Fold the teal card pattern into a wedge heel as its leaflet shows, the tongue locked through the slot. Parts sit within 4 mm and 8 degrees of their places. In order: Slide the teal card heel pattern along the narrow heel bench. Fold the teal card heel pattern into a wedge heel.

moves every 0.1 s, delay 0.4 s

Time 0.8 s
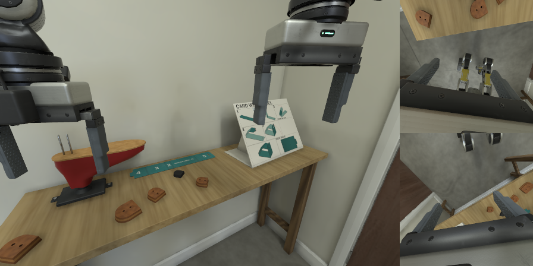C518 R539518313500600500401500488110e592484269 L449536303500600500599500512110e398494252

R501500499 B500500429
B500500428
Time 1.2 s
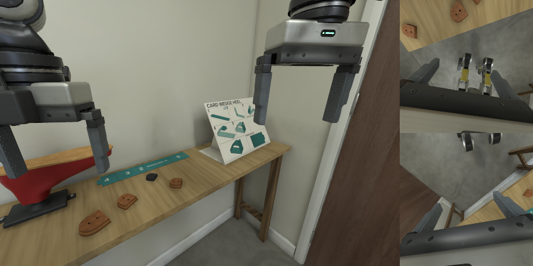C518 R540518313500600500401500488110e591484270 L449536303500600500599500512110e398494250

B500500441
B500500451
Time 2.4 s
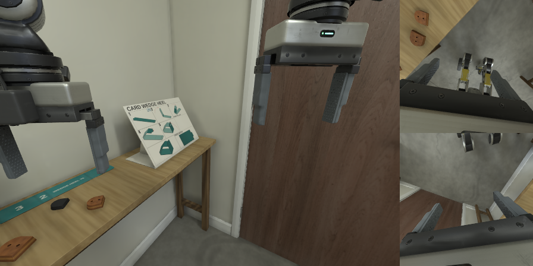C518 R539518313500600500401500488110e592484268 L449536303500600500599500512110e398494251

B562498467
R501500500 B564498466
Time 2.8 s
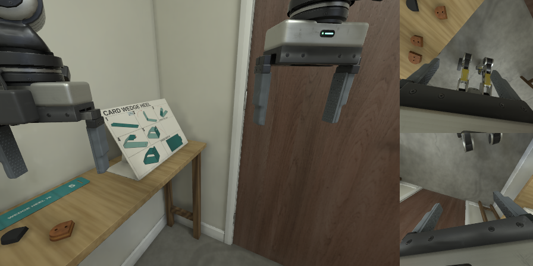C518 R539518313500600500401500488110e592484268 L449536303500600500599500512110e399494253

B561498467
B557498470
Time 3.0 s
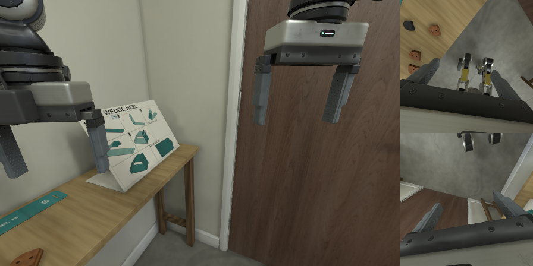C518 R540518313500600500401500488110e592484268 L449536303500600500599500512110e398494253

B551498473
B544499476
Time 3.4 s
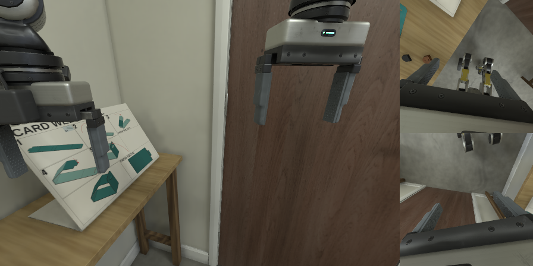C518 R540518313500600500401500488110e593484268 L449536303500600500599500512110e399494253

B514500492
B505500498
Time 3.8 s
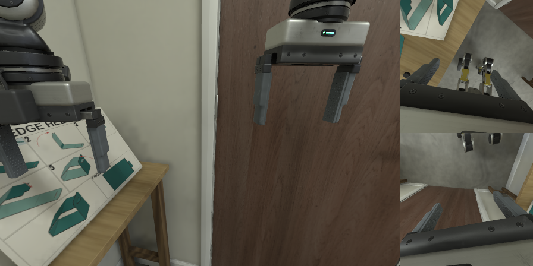C519 R540518313500600500401500488110e592484267 L449536303500600500599500512110e399494251

B500500518
B501500525
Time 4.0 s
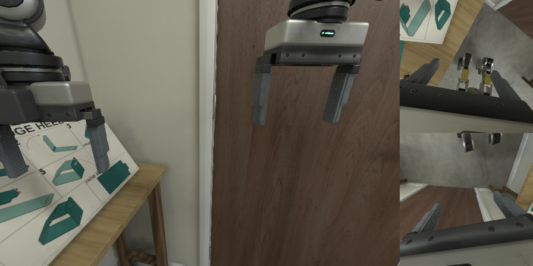C519 R539518313500600500401500488110e592484268 L449536303500600500599500512110e398494252

B501500532
R499500500 B500500539
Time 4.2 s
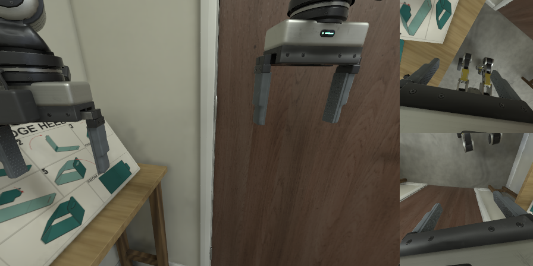C518 R539518313500600500401500488110e593484268 L449536303500600500599500512110e399494254

B500500545
B500500550
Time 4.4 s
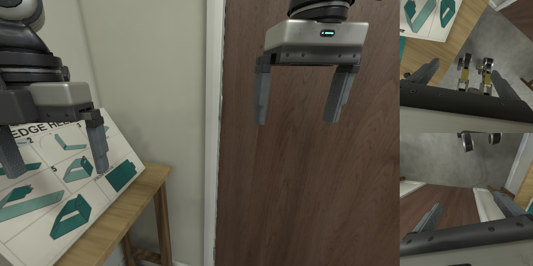C518 R539518313500600500401500488110e593484267 L449536303500600500599500512110e399494254

L499500500 B500500555
B500500561
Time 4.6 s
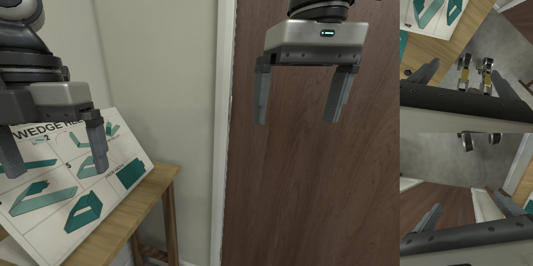C518 R539518313500600500401500488110e593484267 L449536303500600500599500512110e399494254

B500500566
B500500569
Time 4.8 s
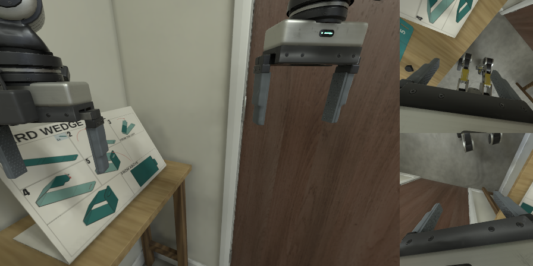C518 R539518313500600500401500488110e593484266 L449536303500600500599500512110e399494255

B500500573
R499500500 B500500576
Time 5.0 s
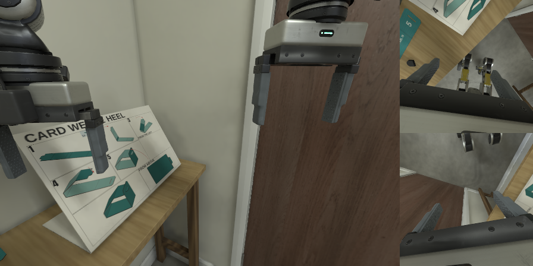C518 R539518313500600500401500488110e593484266 L449536303500600500599500512110e399494255

B500500578
L500500499 B500500580
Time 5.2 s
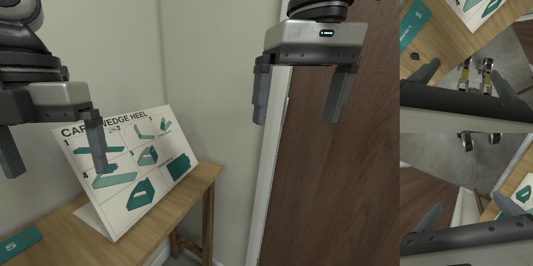C518 R539518313500600500401500488110e592484268 L448536303500600500599500512110e398494253

B500500581
B500500582
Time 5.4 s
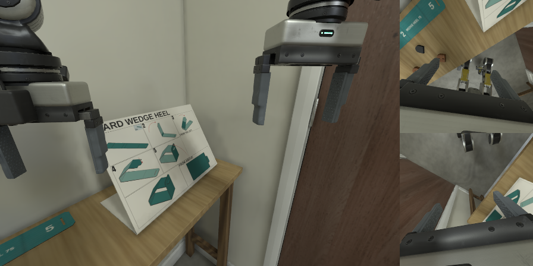C518 R539518313500600500401500488110e592484268 L448536303500600500599500512110e398494253

B500500582
B500500581
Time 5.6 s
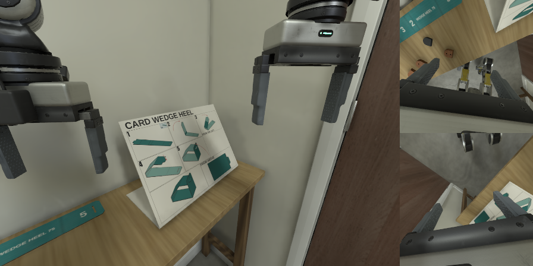C518 R539518313500600500401500488110e592484268 L448536302500600500599500512110e398494253

B500500580
B500500578
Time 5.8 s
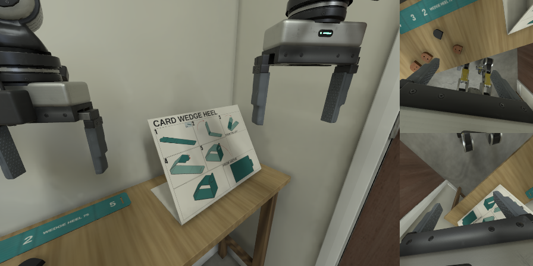C518 R539518313500600500401500488110e592484268 L448536302500600500599500512110e398494252

B500500576
B500500573
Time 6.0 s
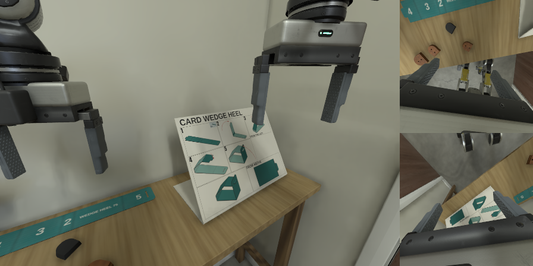C518 R539518313500600500401500488110e592484268 L449536302501600500599499512110e398494252

B500500569
B500500565
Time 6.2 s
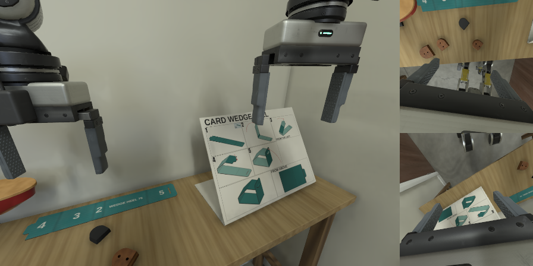C518 R539518313500600500401500488110e593484266 L449536302501600500599499512110e399494256

R501500500 B500500561
B500500556
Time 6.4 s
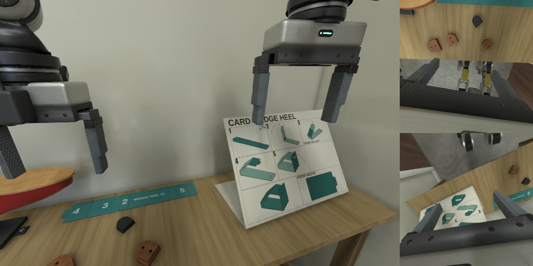C518 R539518313500600500401500488110e593484266 L449536302501600500599499512110e399494256

B500500550
B500500544
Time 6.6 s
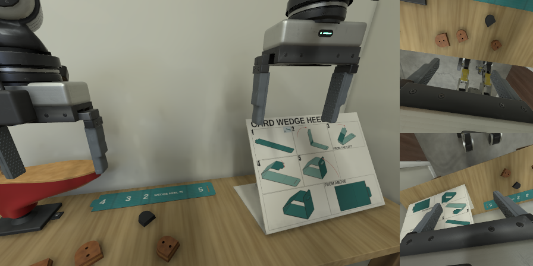C518 R539518313500600500401500488110e593484266 L449536302501600500599499512110e399494255

L501500501 B500500538
B500500532
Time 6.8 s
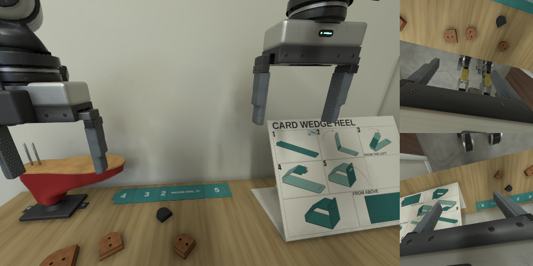C518 R539518313500600500401500488110e593484266 L449536302501600500599499512110e399494255

B500500525
B500500518
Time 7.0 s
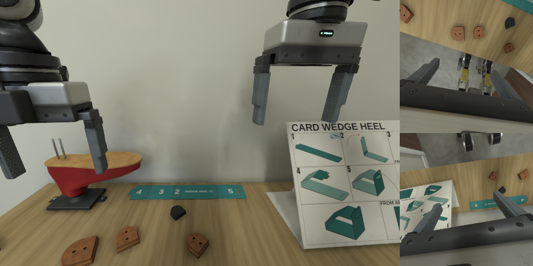C518 R539518313500600500401500488110e592484268 L449536302501600500599499512110e398494253

R501500500 B500500511
hold
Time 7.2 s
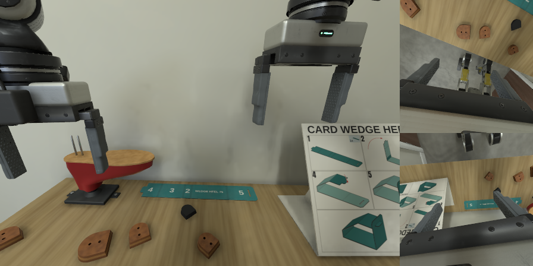C518 R539518313500600500401500488110e593484267 L449536303500600500599500512110e399494254

hold
hold
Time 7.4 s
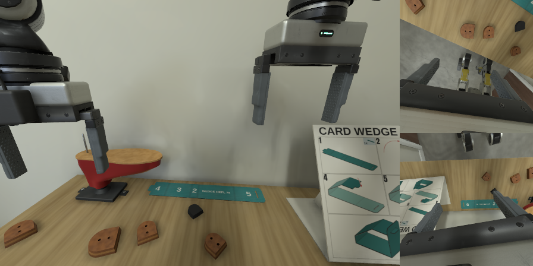C518 R539518313500600500401500488110e592484268 L449536303500600500599500512110e398494253

hold
R502507503505499495488e502502501
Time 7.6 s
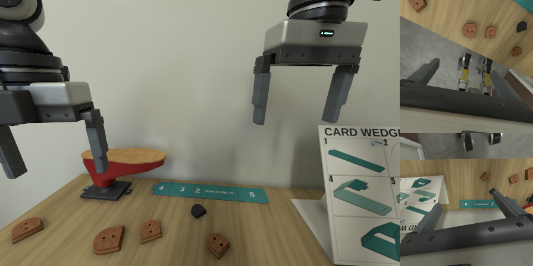C518 R539518313500600500401500488110e592484268 L449536303500600500599500512110e398494253

R503517507512499490500e504504503
R501527514520501487500e505506505
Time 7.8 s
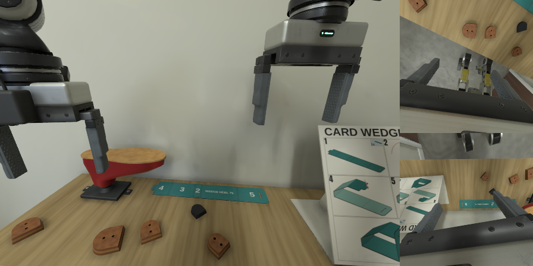C518 R539518313500600500401500488110e592484268 L449536303500600500599500512110e398494253

R499535521526505486500e502507509
R494540528527512492500e496506514
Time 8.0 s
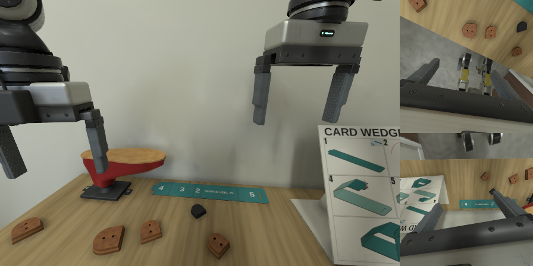C518 R540519313503600503401503487098e593484268 L449536303500600500599500512110e398494253

R489541532525518500500e490508523
R485539533519523507500e484508527
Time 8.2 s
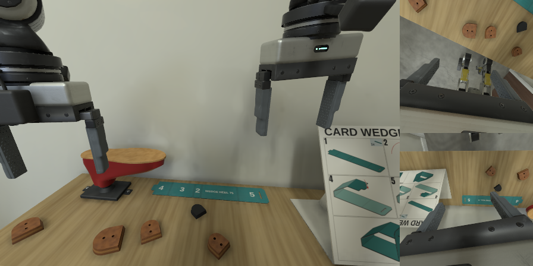C518 R540523315510599513401512488098e593485269 L449536303500600500599500512110e398494253

R483536531512527513500
R484532529506529515500
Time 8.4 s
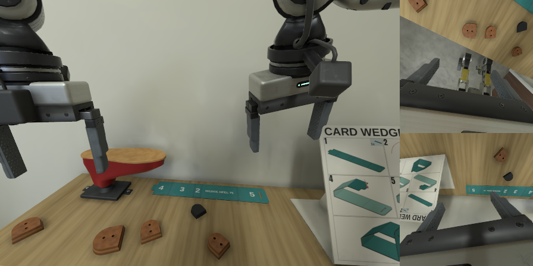C518 R539532320521592532403523497098e593486271 L449535303500600500599500512110e398494253

R485528527503530516500
R485525525500530517500
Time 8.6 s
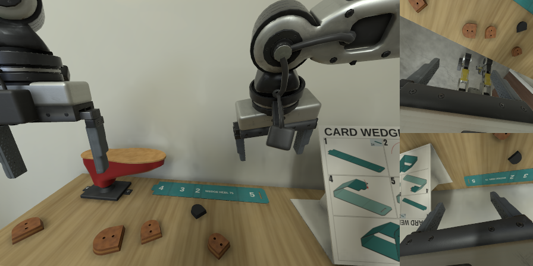C518 R536541328524586545403519516098e591488276 L449536303500600500599500512110e398494253

R485524523497530517500
R484522521495530516500e480514519
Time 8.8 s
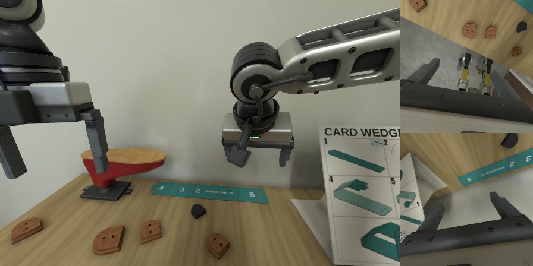C518 R533549334525586545408507537098e586489281 L449536303500600500599500512110e398494253

R484521520494530515500e480515518
R484521520493530514500e482519519
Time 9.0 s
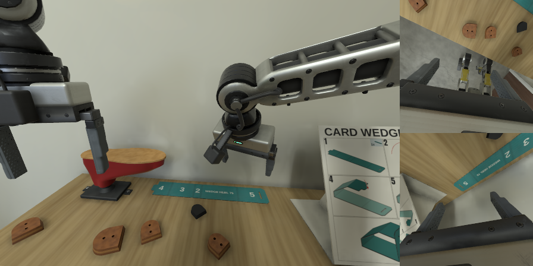C518 R528556341524589539422493562098e579493289 L449536303500600500599500512110e398494253

R485522519492529514500e483522519
R484524519491529514500
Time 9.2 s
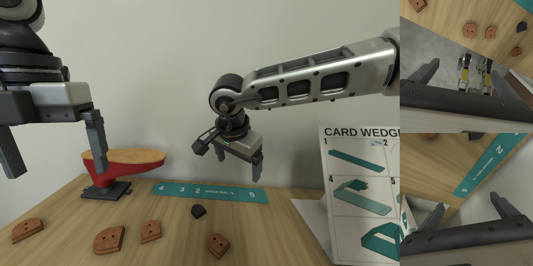C518 R526560345521592532435489575098e577495292 L449536303500600500599500512110e398494253

R484526518491528513500
R487526514493522510500
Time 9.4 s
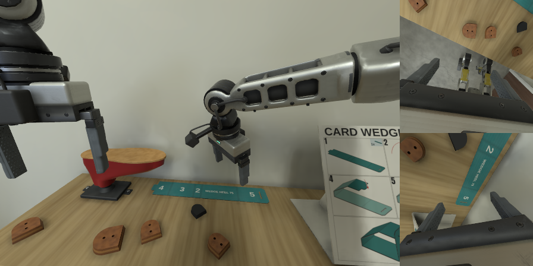C518 R521566350516597520462488591098e570501298 L449536303500600500599500512110e398494253

R492524508495514506500
R496514504498507503500
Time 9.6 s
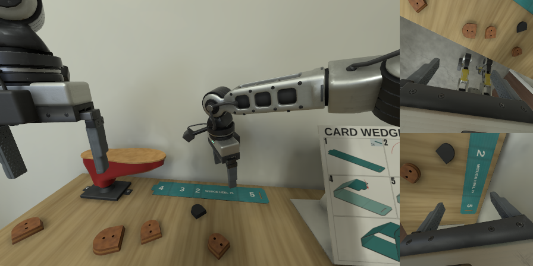C518 R517571354509599510485492598098e566506302 L449536303500600500599500512110e398494253

hold
R500500500
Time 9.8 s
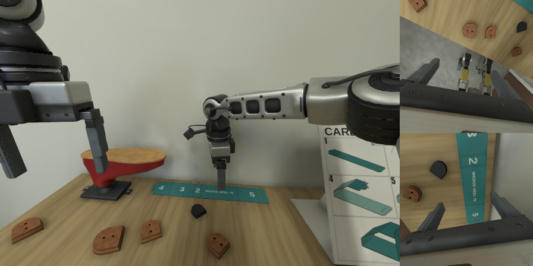C518 R514577358503600502503498600098e563512305 L449536303500600500599500512110e398494253

R500500500500499500500
hold
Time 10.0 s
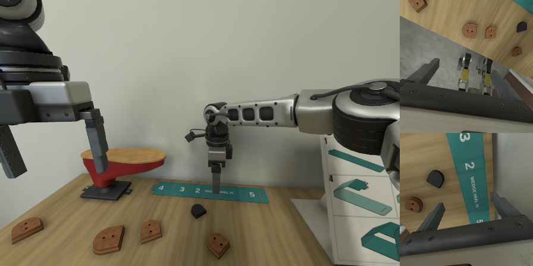C518 R513581358501600500509500600098e562514306 L449536303500600500599500512110e398494253

hold
R501507504500500500492
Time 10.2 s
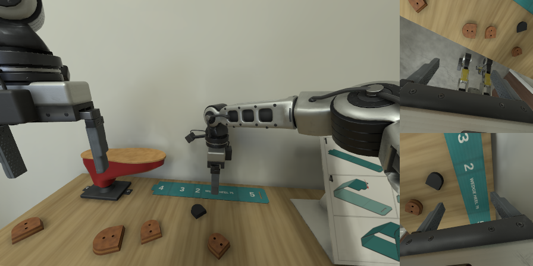C518 R513581359500600500510500600098e562515307 L449536303500600500599500512110e398494253

R502514509
R502520510
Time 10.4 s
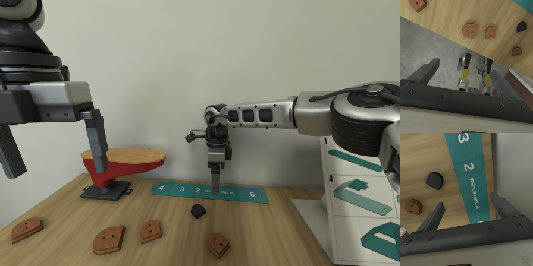C518 R513581359500600500509500600098e562515307 L449536303500600500599500512110e398494253

R501522509
R501520506
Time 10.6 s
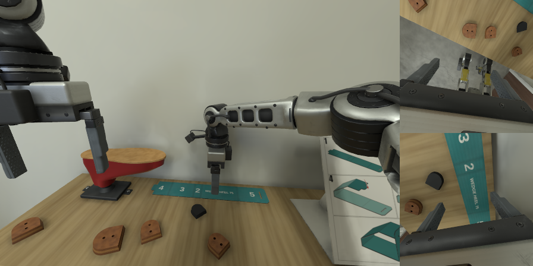C518 R513581359500600500509500600098e562515307 L449536303500600500599500512110e398494253

R501516504
R500513502
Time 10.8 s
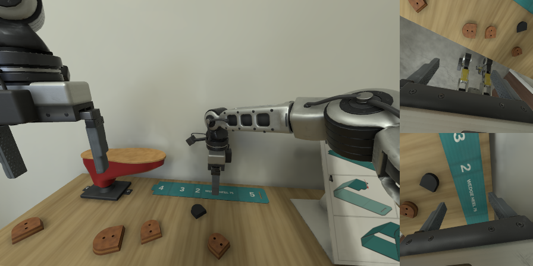C518 R514586362500600500509500600090e561519308 L449536303500600500599500512110e398494253

R500511500
hold
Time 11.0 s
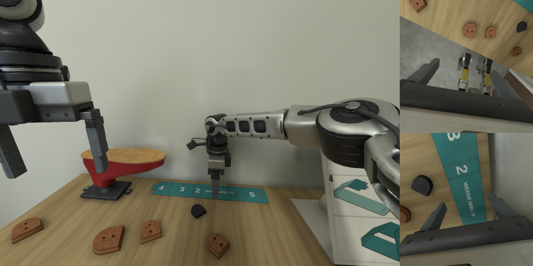C518 R514591363500600500509500600090e560522309 L449536303500600500599500512110e398494253

R500502500
R500502500500500500477
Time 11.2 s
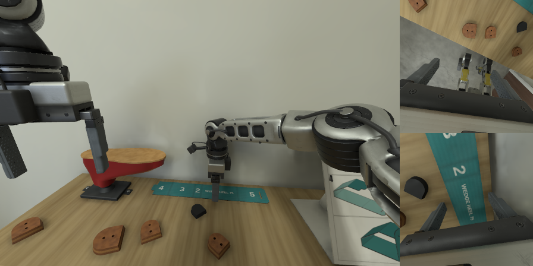C518 R514593364500600500509500600090e559523309 L449536303500600500599500512110e398494253

hold
hold
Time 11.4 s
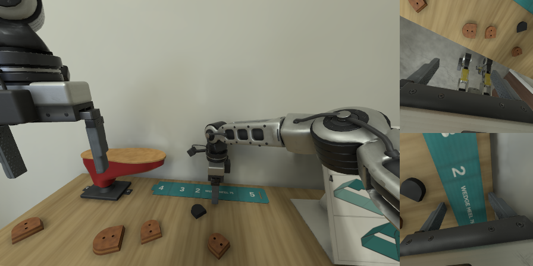C518 R514595364500600500509500600090e559524310 L449536303500600500599500512110e398494253

hold
hold
hold
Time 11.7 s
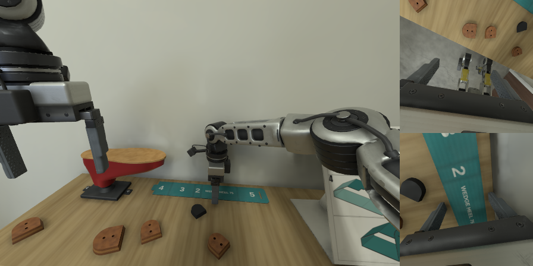C518 R514595364500600500509500600075e559524310 L449536303500600500599500512110e398494253

R500495500
R500488500
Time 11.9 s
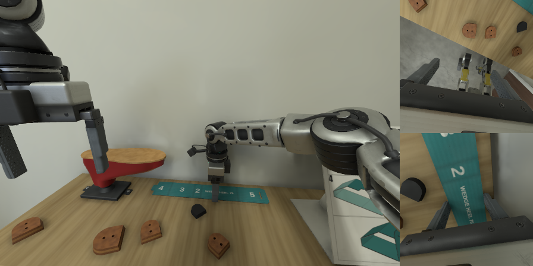C518 R514595363500600500509500600071e559524310 L449536303500600500599500512110e398494253

R500481500
R500479500
R500486500
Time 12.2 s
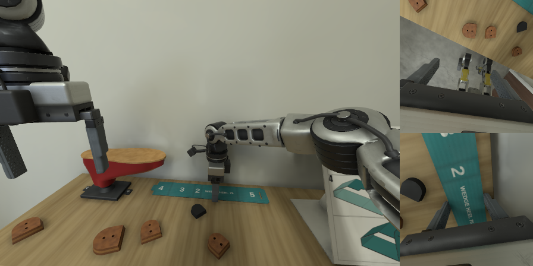C518 R514594363500600500509500600071e559524310 L449536303500600500599500512110e398494253

hold
hold
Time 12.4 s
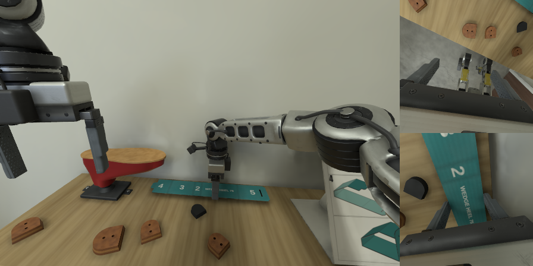C518 R514592363500600500509500600071e560523309 L449536303500600500599500512110e398494253

hold
B497500500
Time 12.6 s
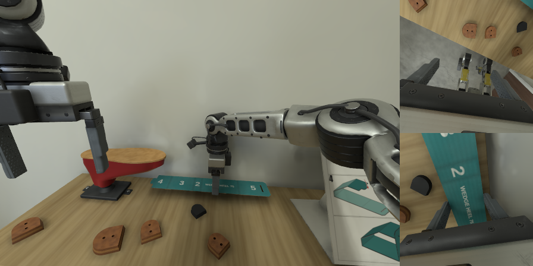C518 R514587363500600500509500600071e560521309 L449536303500600500599500512110e398494253

B489500499
B477500498
B464500497
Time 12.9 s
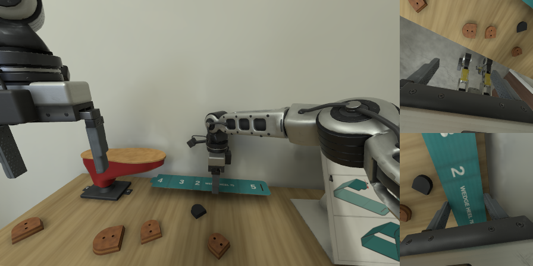C518 R514587363500600500509500600071e560521309 L449536303500600500599500512110e398494253

B454500497
B446500496
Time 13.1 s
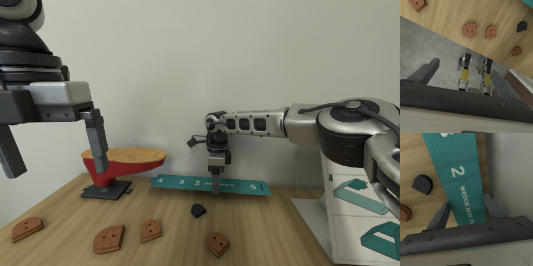C519 R514587363500600500509500600071e560520309 L449536303500600500599500512110e398494253

R500499500 B441500496
B438500495
